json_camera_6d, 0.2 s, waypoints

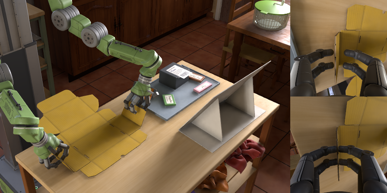R -332 242 1404, 26 57 78, 63 -71 31, 0, tips 18 -8 130, 18 5 131, -18 6 131, -18 -8 131. L -49 71 1653, -30 91 29, -61 5 -79, 22, tips 18 19 131, 18 -19 131, -18 -19 130, -18 19 130. Base. Camera 1068, 3 -81 -59
{"right": {"position": [-0.332, 0.242, 1.404], "rotation": [-0.730, -0.413, 0.545, 0.634, -0.707, 0.313], "gripper": 0.000, "thumb": [0.018, -0.008, 0.130], "index": [0.018, 0.005, 0.131], "middle": [-0.018, 0.006, 0.131], "ring": [-0.018, -0.008, 0.131]}, "left": {"position": [-0.049, 0.071, 1.653], "rotation": [0.731, 0.415, -0.542, -0.613, 0.049, -0.789], "gripper": 0.022, "thumb": [0.018, 0.019, 0.131], "index": [0.018, -0.019, 0.131], "middle": [-0.018, -0.019, 0.130], "ring": [-0.018, 0.019, 0.130]}, "base": [0.000, 0.000, 0.000]}

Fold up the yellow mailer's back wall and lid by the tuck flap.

{"right": {"position": [-0.332, 0.242, 1.404], "rotation": [-0.729, -0.414, 0.545, 0.635, -0.706, 0.313], "gripper": 0.000, "thumb": [0.018, 0.004, 0.121], "index": [0.018, -0.015, 0.114], "middle": [-0.018, -0.015, 0.114], "ring": [-0.018, 0.014, 0.113]}, "left": {"position": [-0.049, 0.071, 1.653], "rotation": [0.731, 0.415, -0.541, -0.612, 0.050, -0.789], "gripper": 0.024, "thumb": [0.018, 0.020, 0.131], "index": [0.018, -0.021, 0.131], "middle": [-0.018, -0.020, 0.130], "ring": [-0.018, 0.020, 0.130]}, "base": [0.000, 0.000, 0.000]}
